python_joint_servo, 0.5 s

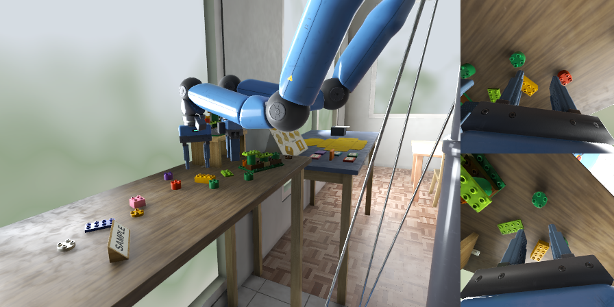R joints -36 26 77 0 -103 -17, 492 86 994, 0 0 -100, -80 60 0, 43. L joints -1 17 89 1 -107 -41, 535 209 987, 0 -1 -100, 66 75 -1, 50. Torso joints 828. Base. Camera -88 787 1198, 63 -75 -21, -77 -64 -4
right.servo_j([-0.635, 0.458, 1.336, -0.003, -1.797, -0.295])
right.gripper.move(0.043)
left.servo_j([-0.010, 0.296, 1.562, 0.009, -1.860, -0.712])
left.gripper.move(0.050)
torso.move(0.828)
base.move(0.000, 0.000, 0.000)

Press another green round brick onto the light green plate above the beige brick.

right.servo_j([-0.757, 0.665, 0.878, 0.001, -1.540, -0.173])
left.servo_j([0.242, 0.387, 1.377, 0.000, -1.764, -0.606])
